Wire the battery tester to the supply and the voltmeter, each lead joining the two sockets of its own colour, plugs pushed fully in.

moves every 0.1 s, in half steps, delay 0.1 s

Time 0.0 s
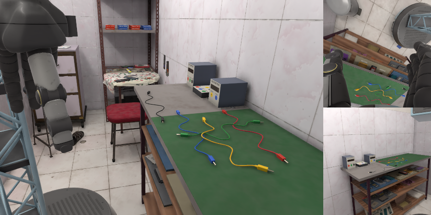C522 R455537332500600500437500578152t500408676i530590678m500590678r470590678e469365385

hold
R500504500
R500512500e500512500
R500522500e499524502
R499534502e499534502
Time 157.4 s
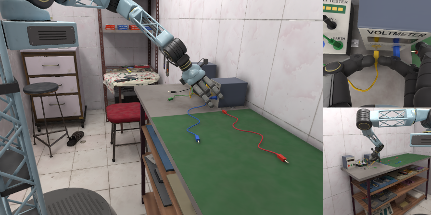C522 R558587513560579511525495403004t500483658i530594677m500511660r470594677e438476569

Rt500511495m500483490
Rt500513493m500480487
R508500503m500478486
R512502504t500514492
R515504504
R510504503
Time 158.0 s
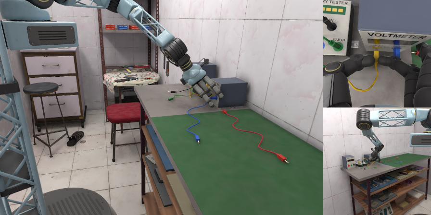C522 R560587514561579511525495403004t500483658i530595676m500511660r470595676e439476569

R512502501
R513500500
R514504501
R514508501
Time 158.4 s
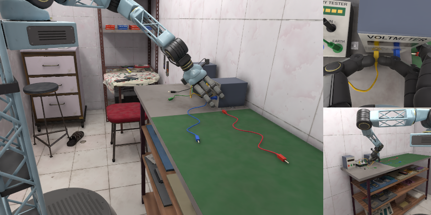C522 R560587514561579511525495403004t500483658i530595676m500511660r470595676e439476568

R512504504
R512502504
R515504504
R515506504
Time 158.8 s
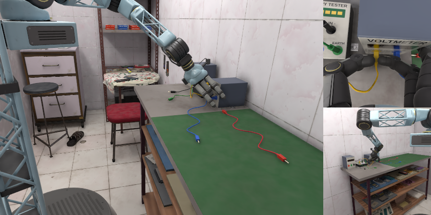C522 R561587514561579511525495403004t500483658i530595676m500511660r470595676e440475568

hold
hold
R507504500t500510495m500484491e500514500
R503502500t500503499m500495498e496512502
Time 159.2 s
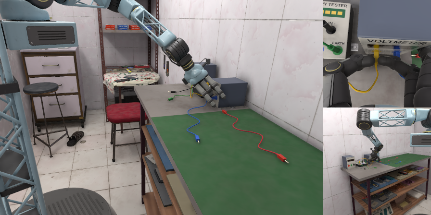C522 R561587514561579511525495403004t500483657i530595676m500511660r470595676e440475568

R500502500t500499500m500500501e502504501
Rm500501500e503502500
Rt500499500
R502502501t500499500m500502500
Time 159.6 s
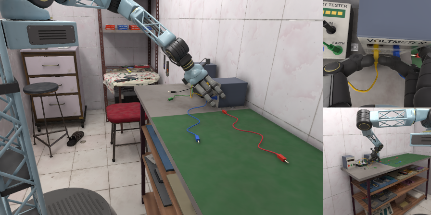C522 R561587514561579511525495403006t500482658i530595676m500512661r470595676e439476569

R500494500t500496500m500504500
R498482499t500493500i500511494m500510500r500511494
R488460493i500520489r500520489
R476440485500498500500t500498500i500520488m500504500r500520488
